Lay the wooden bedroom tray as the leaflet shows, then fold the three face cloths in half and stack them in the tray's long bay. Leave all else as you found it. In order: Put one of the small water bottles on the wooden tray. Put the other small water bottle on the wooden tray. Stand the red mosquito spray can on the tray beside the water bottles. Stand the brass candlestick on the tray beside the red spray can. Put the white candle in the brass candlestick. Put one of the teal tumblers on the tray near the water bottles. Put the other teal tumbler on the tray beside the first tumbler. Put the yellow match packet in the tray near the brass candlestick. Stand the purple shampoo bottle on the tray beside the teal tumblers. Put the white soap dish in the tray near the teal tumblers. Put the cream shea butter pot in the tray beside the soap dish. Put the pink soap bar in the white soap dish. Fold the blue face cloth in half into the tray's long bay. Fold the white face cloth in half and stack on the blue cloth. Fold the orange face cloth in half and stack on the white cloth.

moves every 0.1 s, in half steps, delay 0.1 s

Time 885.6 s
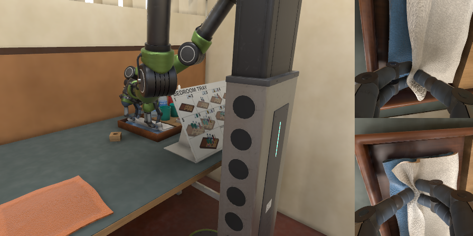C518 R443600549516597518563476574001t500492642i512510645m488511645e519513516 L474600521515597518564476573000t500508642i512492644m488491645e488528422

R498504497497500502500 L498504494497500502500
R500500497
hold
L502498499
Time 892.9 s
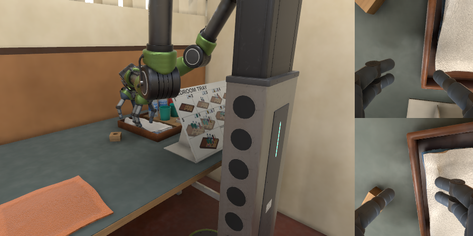C518 R434591537490599489568515572056t500464645i512536646m488536646e525516516 L462589503498600498569503572054t500536646i512465647m488465647e491529415

R480478448512506489500 L481484459
R479478446512504489500 L480484458502504499500
R480478443510504490500 L480486458502504499500
R480480443510504490500 L481486459502506499500
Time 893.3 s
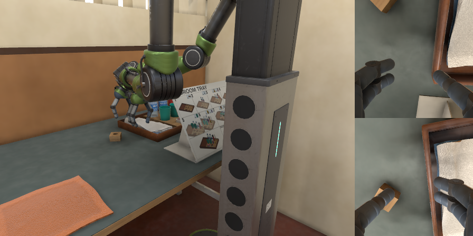C518 R430588529496600495571506570055t500464645i512536646m488536646e523517511 L459587497499600499571502571054t500536646i512465647m488465647e493529411

R483482451509504491500 L485488464
R486486463507504493500 L489490471500504497500
R492490479
R496494488
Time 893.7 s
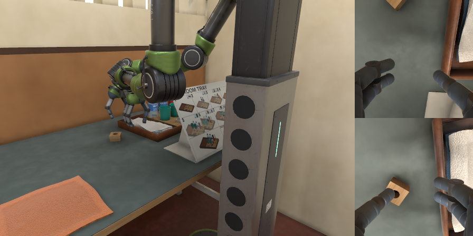C518 R428586523500600499572501569055t500464645i512536646m488536646e522517508 L457586492500600500572500569054t500536646i512465647m488465647e494529409

L500498497
hold
hold
hold
B498504500
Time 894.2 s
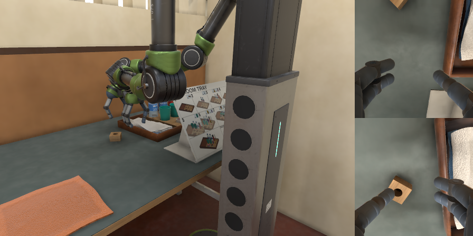C518 R428586523500600500572500569055t500464645i512536646m488536646e521517508 L457586492500600500573500569054t500536646i512465647m488465647e494529409

B494510500
B490518500
B486526500
B482534501
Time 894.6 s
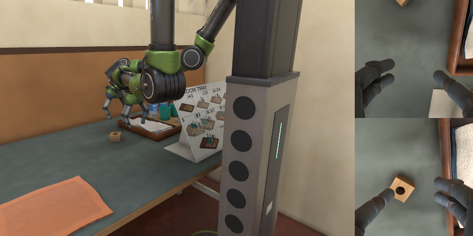C518 R427586518500600499573500569055t500464645i512536646m488536646e520517500 L456586487500600499573500569054t500536646i512465647m488465647e492529402

B478540501
B475545501
B472551500
B470555500
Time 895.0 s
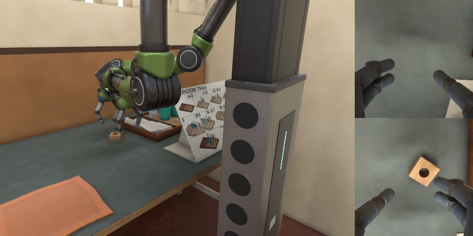C518 R421586494500600500572500569055t500464645i512536646m488536646e515517480 L451586464500600500572500569054t500536646i512465647m488465647e488529381

B468559501
B466561501
B465564501
B465565501
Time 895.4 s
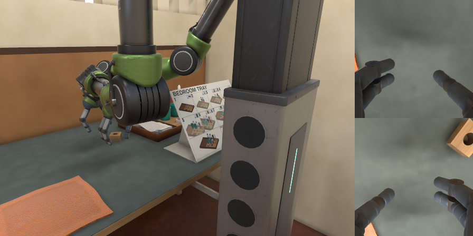C518 R416586470500600500572500569055t500464645i512536646m488536646e509517451 L445586439500600500572500569054t500536646i512465647m488465647e482529353

B465565501
B465564501
B466562501
B468559501
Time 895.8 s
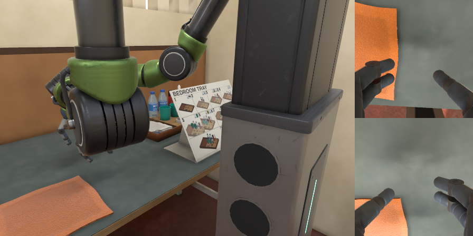C518 R408586435501600500572500569055t500464645i512536646m488536646e502517421 L438586405500600500572500569054t500536646i512465647m488465647e475529323

B470555500
B472551500
B475546501
B478540501
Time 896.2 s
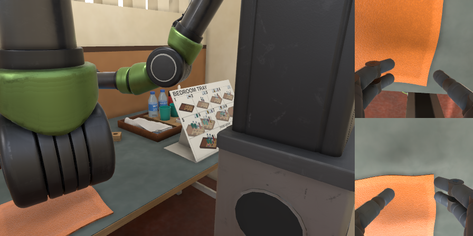C518 R404586413501600500572500569055t500464645i512536646m488536646e497517397 L433586383500600500572500569054t500536646i512465647m488465647e470529298

B482533500
B485526500
B490519500
B494511500
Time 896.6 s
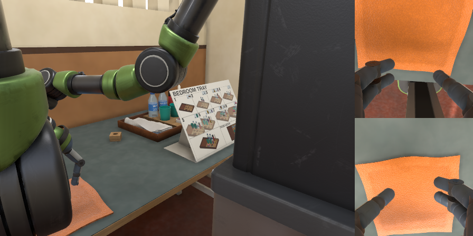C518 R401586398501600500572500570055t500464645i512536646m488536646e494516384 L430586368500600500572500570054t500536646i512465647m488465647e468529285

hold
hold
hold
hold
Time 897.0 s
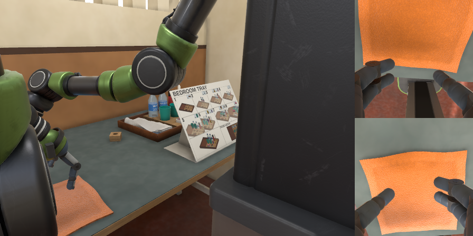C518 R400586397500600500572500570055t500464645i512536646m488536646e494516383 L430586367500600500572500569054t500536646i512465647m488465647e467529284

hold
R496508501 L506510491
R490520507501502502500 L506524488
R491540511 L506544491
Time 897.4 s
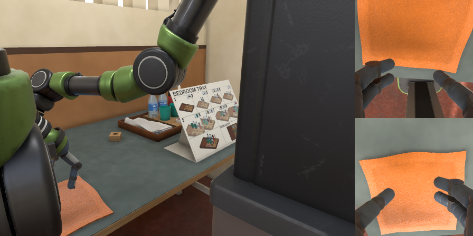C518 R400587397500600500572500569055t500464645i512536646m488536646e493516384 L430587366500600500572500569054t500536646i512465647m488465647e468529284

R494554509 L502556496501502502500
R498564504 L499564498
R498566501 L499568498
R498568501 L499568498
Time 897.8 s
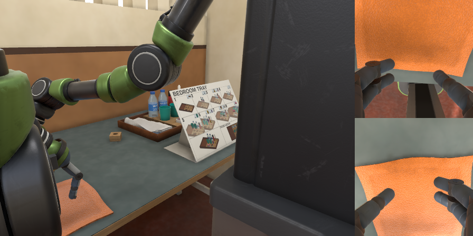C518 R398596399500600500572500569055t500464645i512536646m488536646e490514385 L430596366500600500572500569054t500536646i512465647m488465647e468529284

R500566500 L500568500
R500556500 L500558500
R503544501 L502544499
R504526499 L502528499
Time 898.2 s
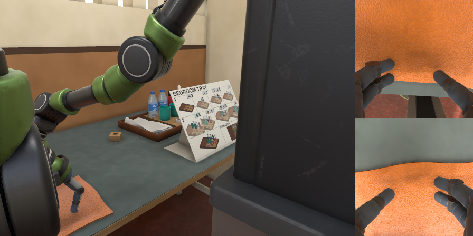C518 R398605399500600500572500569055t500464645i512536646m488536646e484509387 L430605366500600500573500569054t500536646i512465647m488465647e467529285

R504512499
hold
hold
hold
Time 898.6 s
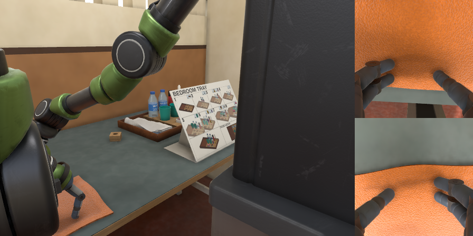C518 R398607399500600500572500569055t500464645i512536646m488536646e483508387 L430607366500600500573500569054t500536646i512465647m488465647e466529286

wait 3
L503498501
hold
hold
R503500501 L503502501
R503504501 L503506501
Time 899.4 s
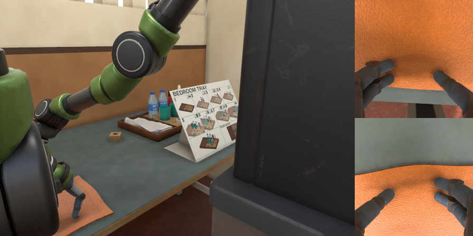C518 R398608399500600500572500569055t500464645i512536646m488536646e482508387 L430608366500600500573500569054t500536646i512465647m488465647e466529286

R503506501 L503510501
R502508499 L500510500
R503508498 L500508500
R503506498 L500508500
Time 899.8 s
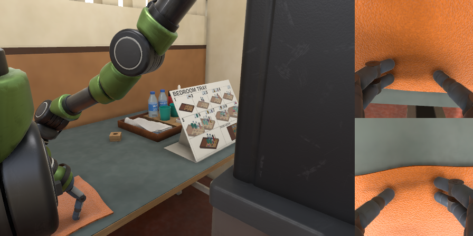C518 R398609399500600500572500569055t500464645i512536646m488536646e481506388 L430609366500600500573500569054t500536646i512465647m488465647e466529286

R504506499m500499500
Li500499500
Ri500499500 Lm500499500
hold
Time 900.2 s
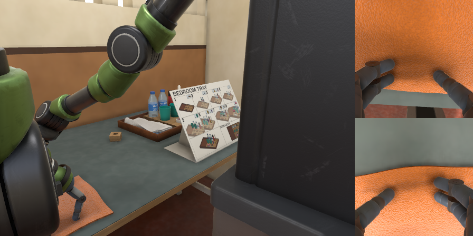C518 R398609399500600500572500569055t500464645i512536646m488536646e479505388 L430609366499600500572500569054t500536646i512465647m488465646e466529286

Rt500499501
Ri500499501m500499501 Lt500501499
Li500499500
Rt500499500
R503504498 Lt500501500
Rt500503500i500498500m500498500 Lt500498500i500502500m500502500
R503502498t500507499i500495499m500495499 Lt500492500i500506500m500506500
Rt500511498i500492499m500492499 Lt500487498i500510499m500510499
Rt500511498i500491499m500491499 Lt500486498i500511499m500511499
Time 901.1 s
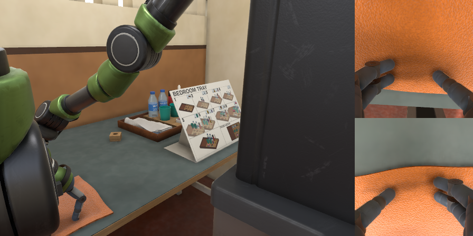C518 R398609399500600500573500569049t500468645i512534646m488535646e479505388 L430609366499600500572501569048t500532645i512466646m488466646e466529287

Rt500513497i500488498m500488498 L503504501t500486497i500514498m500514498
R503502498t500508499 Lt500492498
Ri500491499m500490499 Lt500497500i500509499m500509499
R503502498t500501501i500495500m500494500 Lt500501501m500505500
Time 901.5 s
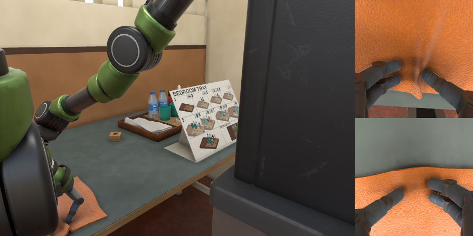C518 R398609399500600500573500569031t500479643i512526645m488527645e480506388 L429609366499600500572501569027t500520642i512475645m488476645e466529287

Rt500499501m500496501 L504504499t500503502i500503500m500502500
Ri500498500 Lt500503502i500502501m500502501
Rt500498501m500497500 Lt500503502m500501501
Ri500499500m500498500 Lt500503501
Rt500498501 Li500501500
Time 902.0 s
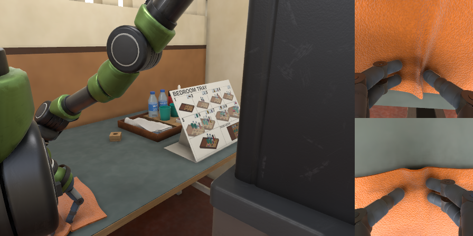C518 R398609399500600500573500569031t500478644i512525646m488526646e479505388 L430609366499600500572501569030t500523644i512475646m488475646e466529287

Rt500496501i500501501m500499500 Lt500504501i500499500m500499500
Rt500494501i500502501m500501501 Lt500505501i500498500m500498500
Ri500503501 Lt500505501i500497501m500497501
Rt500493501m500502501 Lt500506501i500497501m500497501
Rt500494501 Lt500506501i500497501m500497501
Rt500498501i500500501m500499501 Lt500503501i500499501m500499501
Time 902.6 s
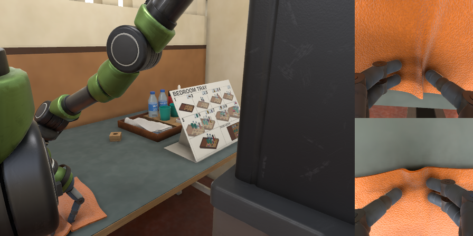C518 R398609399500600500573500569036t500473645i512526646m488527646e479505388 L430609366499600500573500569034t500526645i512475646m488475646e466529287

Rt500502500i500499500m500498500
Rt500506499i500496499m500496499 Lt500499500i500501500m500501500
R504504499t500509498i500494499m500493499 Lt500494499i500504500m500504500
Rt500513496i500490497m500490497 Lt500490497i500507498m500507498
Rt500513496i500489497m500488497 Lt500485495i500511497m500511497
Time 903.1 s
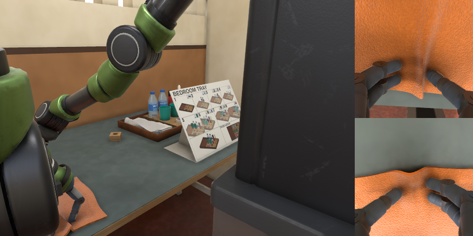C518 R398609399500600500573500569028t500479644i512523646m488525646e479505388 L430609366499600500573501569031t500523645i512475646m488475646e466529287

Rt500515495i500486496m500484496 L503504498t500481493i500517495m500517495
Rt500510497i500490498 Lm500515496
Rt500504499i500494499m500493499 L504502499t500492498i500510498m500510498
R503502498t500499502i500498501m500498501 L504502499t500499501i500503500m500504500
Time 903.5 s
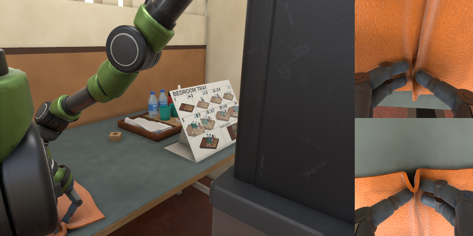C518 R398610399500600500572500569007t500490641i512514644m488514643e479505388 L430610366499600500573500569006t500509640i512487643m488486643e466529286

Rt500497502i500499501m500500501 L503504501t500502502i500501501m500502501
Rt500496503i500501502m500501502 Lt500503502i500500501m500501501
Rt500496502 L502506499t500504503i500499502m500500502
Rt500496502m500502502 Lt500505503i500498502m500499502
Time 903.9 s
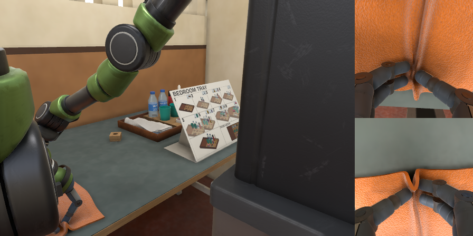C518 R398609399500600500572500569010t500487643i512514645m488514645e478504389 L430610366499600500573500569008t500512642i512487644m488485645e466529287

Ri500502501 Lm500499501
Rt500495501i500503501m500504501 Lt500505502i500496502m500497501
Rt500493502i500505502m500505502 L502506499t500507502i500494502m500496502
L502504499m500495502
R504502499t500493502i500506502m500506502 Lt500507502i500493502m500494502
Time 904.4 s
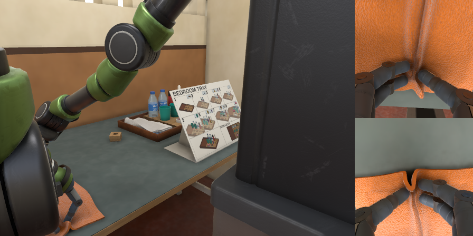C518 R398609399500600500573500569014t500484644i512515645m488515645e478504389 L430609366500600500572500569014t500516644i512485645m488485645e466529287

Rt500493502i500507502m500507502 Lt500507502i500493502
Rt500497502i500504502m500504502 Lt500503502i500496502m500497502
Rt500497501 Lm500496502
Rt500502500i500499501m500500501 Lt500499500i500499501m500499501
Rt500505498i500496499m500497499 Lt500496499i500502500m500502500
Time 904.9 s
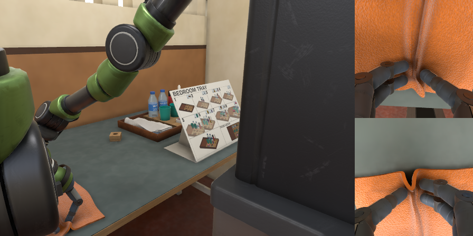C518 R398609399500600500572500569016t500483645i512516646m488515646e479505389 L430609366500600501572500569015t500517645i512484646m488485646e466529287

Rt500509497i500493498m500494498 Lt500493497i500505499m500505499
Rt500511496i500492497m500492498 Lt500490496i500506498m500506498
Rt500514494i500488496m500488496 Lt500486494i500511497m500510497
Rt500515493i500485495m500486495 Lt500483491i500515494m500515494
